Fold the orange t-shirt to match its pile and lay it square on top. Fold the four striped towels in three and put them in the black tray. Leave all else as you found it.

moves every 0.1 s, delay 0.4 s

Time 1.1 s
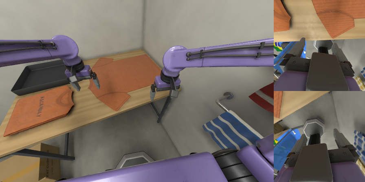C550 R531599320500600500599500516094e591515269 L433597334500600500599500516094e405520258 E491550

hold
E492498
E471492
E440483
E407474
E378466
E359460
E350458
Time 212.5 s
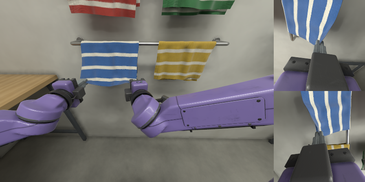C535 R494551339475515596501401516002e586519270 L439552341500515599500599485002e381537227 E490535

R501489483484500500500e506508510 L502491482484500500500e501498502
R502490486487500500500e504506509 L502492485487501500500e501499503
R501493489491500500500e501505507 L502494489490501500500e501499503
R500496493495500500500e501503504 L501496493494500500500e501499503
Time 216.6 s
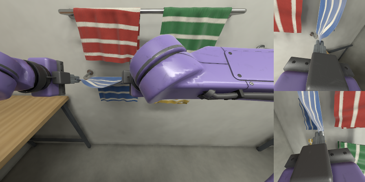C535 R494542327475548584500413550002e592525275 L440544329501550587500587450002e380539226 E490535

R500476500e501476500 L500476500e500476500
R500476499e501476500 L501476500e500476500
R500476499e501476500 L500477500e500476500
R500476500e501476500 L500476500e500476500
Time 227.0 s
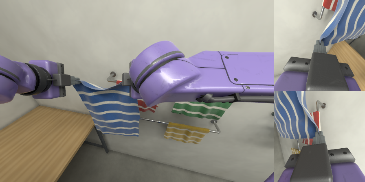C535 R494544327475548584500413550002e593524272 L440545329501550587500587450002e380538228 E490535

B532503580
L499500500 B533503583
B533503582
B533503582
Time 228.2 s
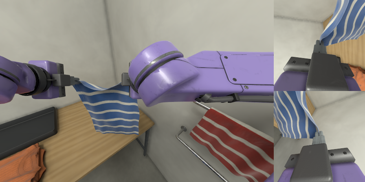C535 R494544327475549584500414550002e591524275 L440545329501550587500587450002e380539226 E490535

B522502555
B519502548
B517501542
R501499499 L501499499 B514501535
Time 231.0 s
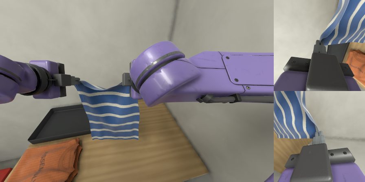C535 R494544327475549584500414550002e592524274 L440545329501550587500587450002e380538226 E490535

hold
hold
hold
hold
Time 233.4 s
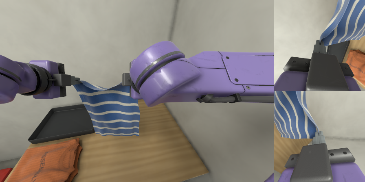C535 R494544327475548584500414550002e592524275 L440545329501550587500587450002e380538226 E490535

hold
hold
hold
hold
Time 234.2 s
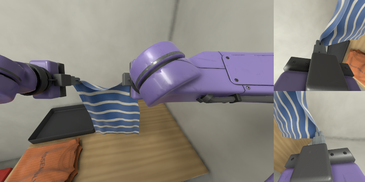C535 R494544327475548584500414550002e592524275 L440545329501550587500587450002e380538226 E490535

hold
hold
hold
hold
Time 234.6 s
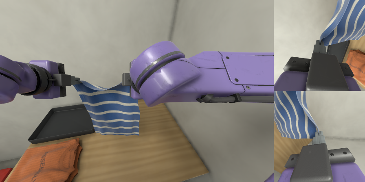C535 R494544327475548584500414550002e592524275 L440545329501550587500587450002e380538226 E490535

hold
hold
hold
hold
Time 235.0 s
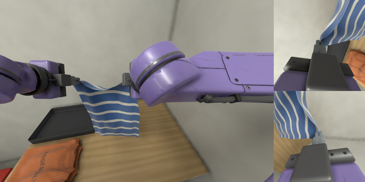C535 R494544327475548584500414550002e592524275 L440545329501550587500587450002e380538226 E490535

hold
hold
hold
B502500504
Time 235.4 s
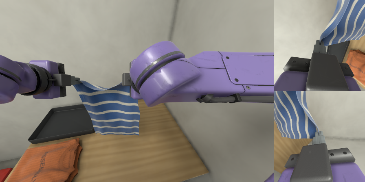C535 R494544327475548584500414550002e592524275 L440545329501550587500587450002e380538226 E490535

B506500514
B512500527
R498501502 L498501502 B518501540
R497501503 B523501552
L497501502 B527501561
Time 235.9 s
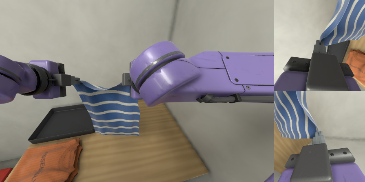C535 R494544327475548584500413550002e591524277 L440545329501550587500587450002e380538226 E490535

B530502567
R499500500 L499500499 B532502573
B533502574
R498500499 B533502573
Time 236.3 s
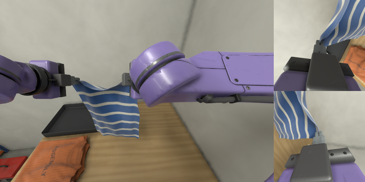C535 R494544327474548584500413550002e591524275 L440545329500550587500587450002e379538227 E490535

L499500500 B531502571
B528502566
B525502557
B521501546
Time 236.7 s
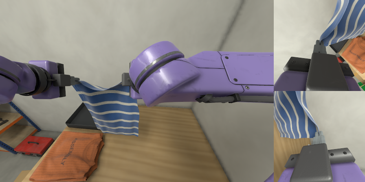C535 R494544327475548584500414550002e591524275 L440545329501550587500587450002e380538226 E490535

R502499498 B515501533
L502499499 B509501521
L503499499 B504501508
R503499498 B504501492
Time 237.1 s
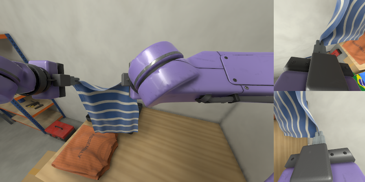C535 R494544327475549584500414550002e591524277 L440545329501550587500587450002e380538225 E490535

R502499498 B509500475
R502500501 L502500501 B515500458
B521499444
R502502506 B525499434
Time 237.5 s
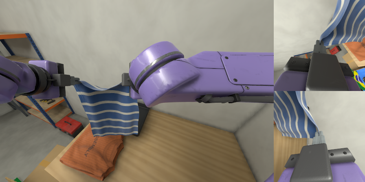C535 R494544327475549584500414550002e592524274 L440545329501550587500587450002e380538226 E490535

L502501504 B526499429
B526499428
B524499431
B521499440
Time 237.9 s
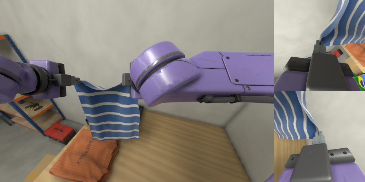C535 R495544327475548584500413550002e593524275 L441545329501550587500587450002e380538231 E490535

B516499453
B511500470
hold
R498499496 L498499496
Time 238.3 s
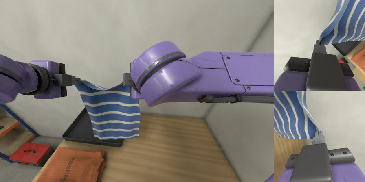C535 R495544327475549584500414550002e593524274 L441545329501550587500587450002e380538229 E490535

R498498496
hold
hold
hold
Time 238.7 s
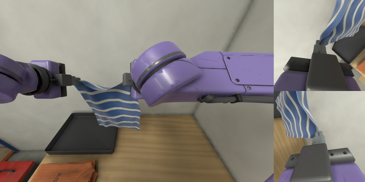C535 R495544327474549584500414550002e592524274 L441546329500550587500587450002e380538225 E490535

hold
hold
hold
hold
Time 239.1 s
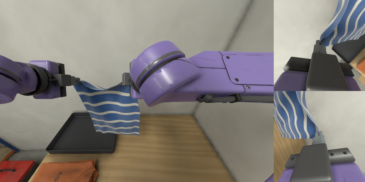C535 R494544327475548584500413550002e592524275 L440545329501550587500587450002e380538227 E490535

hold
E506502
E527511
E559524
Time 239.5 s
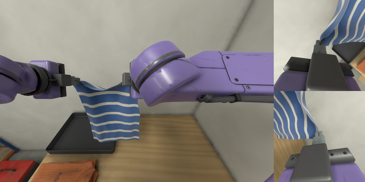C535 R494544327475548584500414550002e592524275 L440545329501550587500587450002e380538226 E490535

E588536
E603542
E597539
E571528
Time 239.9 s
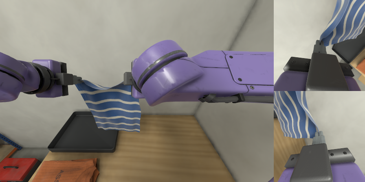C536 R497544328477549584502414550002e593524272 L443545331503550587499587450002e380538230 E492536

hold
hold
hold
hold
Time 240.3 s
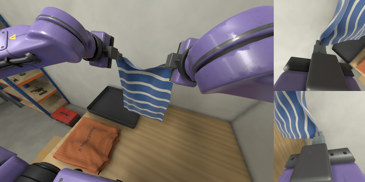C546 R539540321515548586523414545002e603520230 L492542346540550577478587455002e392534282 E517546

hold
hold
hold
hold
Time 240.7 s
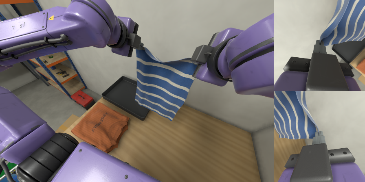C548 R547540317523548584527414542002e602519221 L502541347546550573474587458002e397533292 E522548

hold
hold
hold
hold
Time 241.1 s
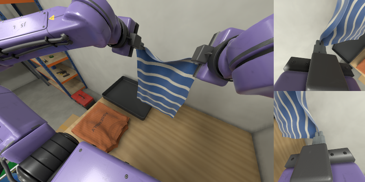C548 R547540317523549584527414542002e602519220 L503541347547550573474587458002e397533292 E522548

hold
hold
hold
hold
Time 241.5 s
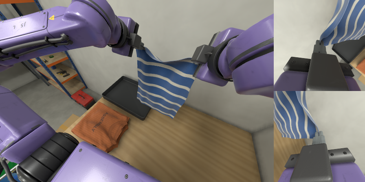C548 R547540317523548584527414542002e602519220 L503541347547550573474587458002e397533292 E522548

hold
hold
hold
hold
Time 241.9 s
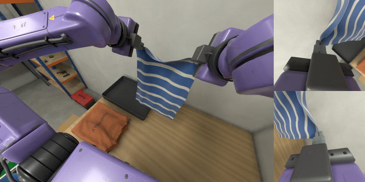C548 R547540317523548584527414542002e602519220 L503541347547550573474587458002e397533292 E522548

hold
hold
hold
hold
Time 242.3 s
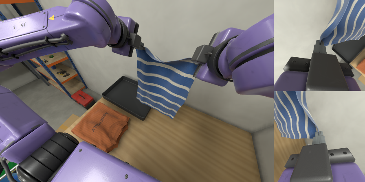C548 R547540317523548584527414542002e602519220 L503541347547550573474587458002e397533292 E522548

hold
hold
hold
hold
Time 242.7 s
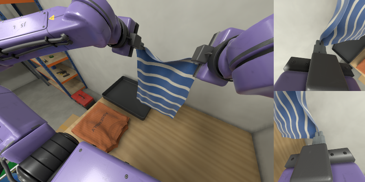C548 R547540317523548584527414542002e602519220 L503541347547550573474587458002e397533292 E522548

hold
hold
hold
hold
